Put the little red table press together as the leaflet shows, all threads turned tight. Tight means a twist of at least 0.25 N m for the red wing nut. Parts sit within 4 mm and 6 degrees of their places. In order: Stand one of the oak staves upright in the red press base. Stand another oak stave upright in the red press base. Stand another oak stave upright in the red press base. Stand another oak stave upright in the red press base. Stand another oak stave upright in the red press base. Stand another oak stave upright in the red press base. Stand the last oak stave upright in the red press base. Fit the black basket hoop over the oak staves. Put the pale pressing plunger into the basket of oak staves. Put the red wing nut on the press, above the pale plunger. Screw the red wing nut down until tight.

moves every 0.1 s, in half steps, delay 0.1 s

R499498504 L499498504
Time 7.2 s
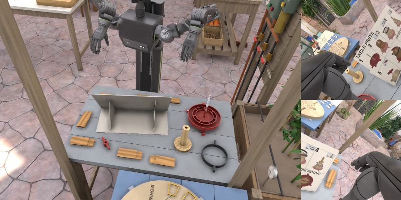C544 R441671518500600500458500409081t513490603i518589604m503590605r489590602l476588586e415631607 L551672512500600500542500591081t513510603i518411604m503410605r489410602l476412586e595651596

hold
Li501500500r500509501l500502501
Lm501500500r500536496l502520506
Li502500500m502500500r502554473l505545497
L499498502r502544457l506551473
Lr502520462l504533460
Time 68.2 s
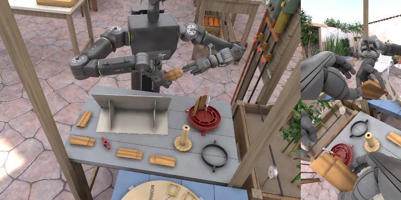C544 R527688482546545577540566437042t513512604i520566605m504566605r492536547l482535542e423668470 L547673479420559512545545578029t513481605i520440605m505440605r492466556l482467550e631687548

L461528510
Rt500520497 L465524508
L475516505
hold
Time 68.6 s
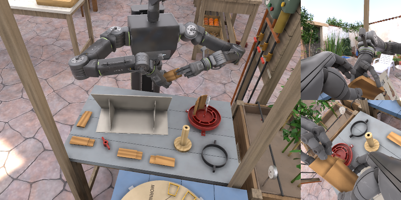C544 R527688482546545577540566437042t513512604i520566605m504566605r492536547l482535542e423668470 L541677480419558512543544579029t513481605i520440605m505440605r492466556l482467550e631689547

hold
Lt500495500i500503500m500503500
R499498502 Lt500493500i500505500m500505500
Li500505500m500505500
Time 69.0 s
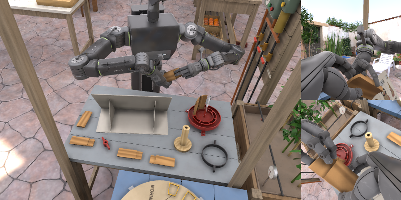C544 R527688482546545577540566437042t512512604i520566605m504566605r492536547l482535542e423668470 L539679481419558512543544579027t513480605i520440605m505440605r492466556l482467550e630690547

Lt500494500i500505500m500505500
Lt500494500i500505500m500505500
Lt500494500i500505500m500505500
Lt500494500i500505500m500505500
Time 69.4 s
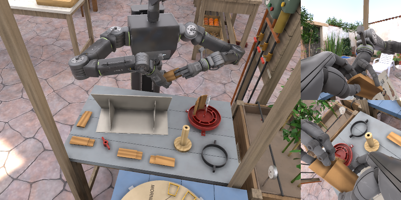C544 R527688482546545577540566437042t512512604i520566605m504566605r492536547l482535542e423668470 L539679481419558512543544579013t513472605i520447605m505447605r492466556l482467550e630690547

Rt502520496 Lt500494500i500506500m500505500
Lt500498500i500506500m500506500
Lt500494498i499502499m500502499
Lt501486495i499504498m500504497r500500498l500500499
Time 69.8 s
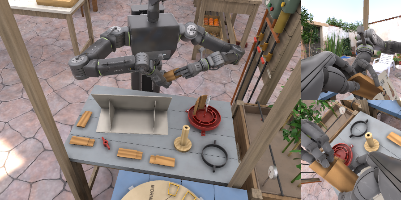C544 R527688482546545577540566437042t512512604i520566605m504566605r492536547l482535542e423668470 L539679481419558512543544579005t513469606i520451606m505451606r492466556l482467550e630690547

Lt502479491i498506497m500506496l501500498
Lt502479491i498509496m500508495r500500497
Li498510496m499510495l501500498
Lt502482492r500500498l500500498
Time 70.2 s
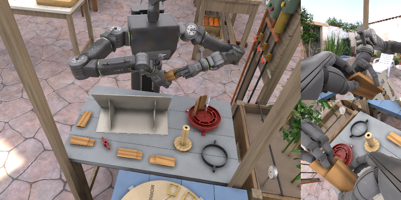C544 R527688482546545577540566437041t512512604i520566605m504566605r492536547l482535542e423668470 L539679481419558512543544579003t513466605i520451605m506451605r492466553l483467548e630690547

Lr500500498l500500498
Lt502481492r500500498l500500498
hold
Lr500500498l500499498
Rt501510499i500495500m500494499
R497498500t499500500i500499500m500499500
Rt500499500i500501500m500501500 Lr500499498l500499499
Rt500499500i500502500m500502500
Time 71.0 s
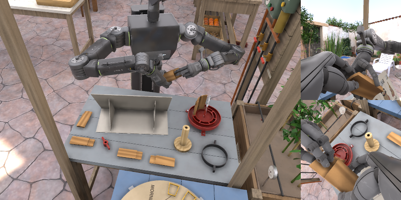C544 R527688482546545577540566437042t512512604i520567605m505566605r492536547l482535542e423668470 L539679481419558512543544579003t513467605i520451605m505451605r492467549l482466544e630690547

R492492491t500499500i500502500m500502500
R480482474t500498500i500502500m500502500
R470472455t500492500i500508500m500508500r500499503l500499502 Lr499499499
R461464443t500488500i500514500m500513500l500498504
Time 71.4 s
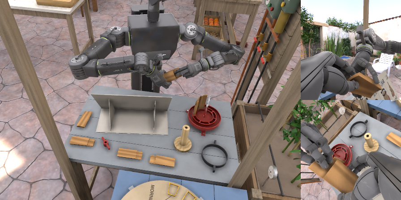C544 R526687480546545577540566437048t512509604i520570605m505570605r492536547l482535542e422667470 L539679481419558512543544579003t513467605i520451605m505451605r492466548l482465543e630690547

R451482442493500502500i500511500r500498506l500499503 L506512499499504492500
R437516444481498505500t500495500i500504500m501505500r500500504l501499505 L518534494498510480500
R426550445470496509500i500499500m501500500r500500503 L532556490497516469500
R418568446461494512500r500500502 L539566488495518462500
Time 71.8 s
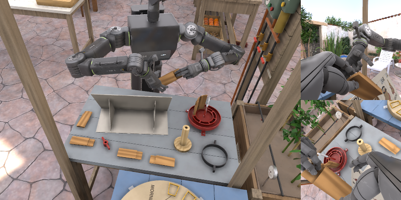C544 R519684470545548575540564435072t512498604i520582606m505582606r492534552l482533546e418667473 L540681480422561513546543578003t513467605i520451605m505452605r491465547l482465543e630690546

R415574446460494514500 L540570486494518459500
R415574446460494514500r500500501l500500501 L540570486494520459500
R415574446460496514500r500500501 L540572486494520459500
R416574447459496513500e452508543 L539572488494520459500
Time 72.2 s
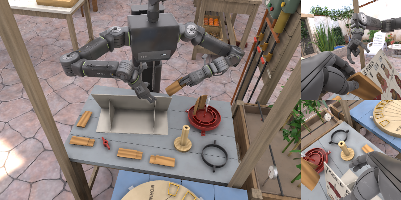C544 R505697460539566564538551423070t512498605i520581606m506581606r492535554l482533549e409669479 L548693478438577518562533571003t513467605i520451605m505452605r491465547l482465543e629691544

R416574447459496513500r500499501 L541572487496518458500
R418576449459494513500 L540572489496518458500
R416576447460494514500 L540572489496520458500
R416576447460494514500 L540572486494520459500e496488473
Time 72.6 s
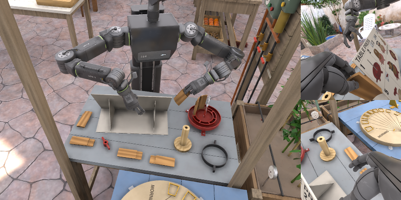C544 R491710450533582547538535414070t512498605i520581606m506581606r492534555l482533550e401671486 L555706476460589523576518563003t513467605i520451605m505452605r491465547l482465543e628691540

R416576447460496514500 L540572486494520459500e499476473
R415576449459496513500 L540572486494520459500e502470476
R415576449459496513500 L540572489494518459500e499474476
R417576450459496513500 L539572488494518459500e496476471
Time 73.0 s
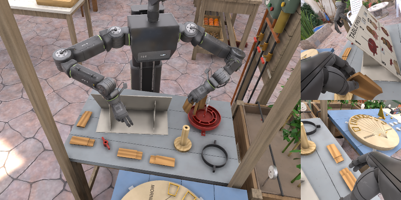C544 R477723440525593528539517409070t512498605i520581606m506581606r492534555l482533550e395673493 L562719473485596524585501553003t513467605i520451605m505452605r491465547l482465543e628688536

R433562458467496512500 L533560491495516465500e496480476
R458538476478498508500 L521536494
hold
L503502503
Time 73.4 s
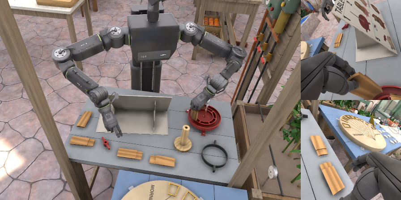C544 R465734431519598510540501409070t512498605i520581606m506581606r492534555l482533550e392675498 L569730471506597522588484545003t513467605i520451605m505452605r491465547l482465543e627685533

hold
hold
hold
R500500500 Lm500509496r500499500
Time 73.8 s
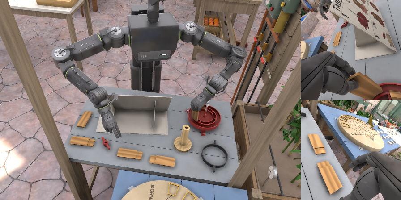C544 R464735431518598508540500408070t512498605i520581606m506581606r492534555l482533550e392675498 L569730471507597521588483545003t513467605i520451605m505452605r491465547l482465543e627685533

L505500504500502503500
L515500507504504508500
L522502511504504511500
L524504512
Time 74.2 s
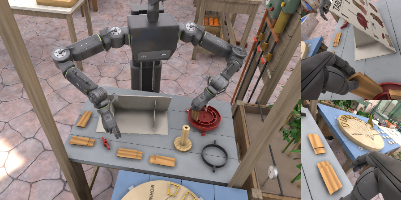C544 R464735431518598508540500408070t512498605i520581606m506581606r492534555l482533550e392675498 L570730472505597522589485544003t513467605i520451605m505452605r491464547l482465543e628685533

L521506512
R500498503 L520506511
L514506509
L508506506
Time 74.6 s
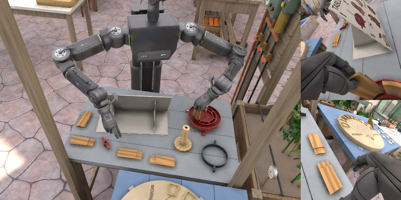C544 R464735431518598508540500408070t512498605i520581606m506581606r492534555l482533550e392675498 L574731473503597523589487543003t513467605i520451605m505452605r491464547l482465543e629685536

L505508504
L502508501
L500506500
L498504499500496500500
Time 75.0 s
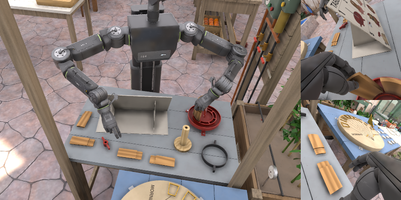C544 R464735431518598508540500408070t512498605i520581606m506581606r492534555l482533550e392675498 L575733474503597523589487543003t513467605i520451605m505452605r491464547l482465543e629685537

L501502498497492503500
L508502499495490506500
L515502504492490509500
L514502511491494508500
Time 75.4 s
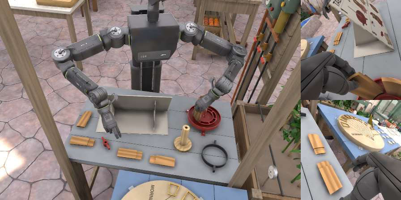C544 R464735431518598508540500408070t512498605i520581606m506581606r492534555l482533550e392675498 L575734473500598522588490547003t513467605i520451605m505452605r491464547l482465543e629685538

L510502516488496508500
L509502518487500507500
L506502518485500506500
L504504521485502503500
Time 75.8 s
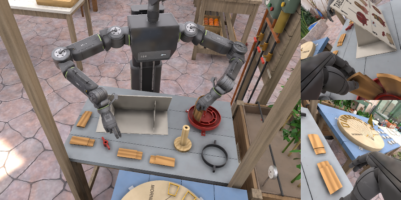C544 R464735431518598508540500408070t512498605i520581606m506581606r492534555l482533550e392675498 L577734475495599515587497549003t513467605i520451605m505452605r491464547l482465543e631684544

L500504526482502500500
L499504527480502499500
L498502522483502499500
L499500514
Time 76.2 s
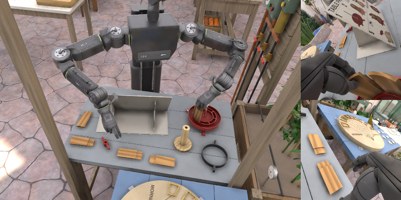C544 R464735431518598508540500408070t512498605i520581606m506581606r492534555l482533550e392675498 L577735478495600506588502548003t513467605i520451605m505452605r491464547l482465543e633683551

hold
hold
hold
R461498507500512503500i500501500 L500502503
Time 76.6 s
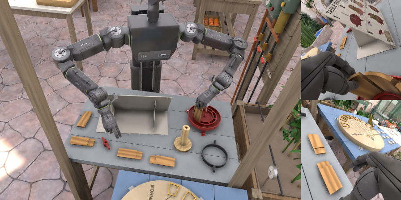C544 R464735431518598508540500408070t512498605i520581606m506581606r492534555l482533550e392675498 L577735479495600502588503548003t513467605i520451605m505452605r491464547l482465543e634682553

R422498514499526504500t501506501i500498500m500497500 L500504503499498502500
R388498520499536507500t500502500i500499500m500498500 L499508504
R379498522500536510500t500503500 L499508504497496500500t502485494i499508497m499508497
R380500521500536513500t500510500i499496500m500495499r500500498l500500499 Lt501495498i500503499m500503499
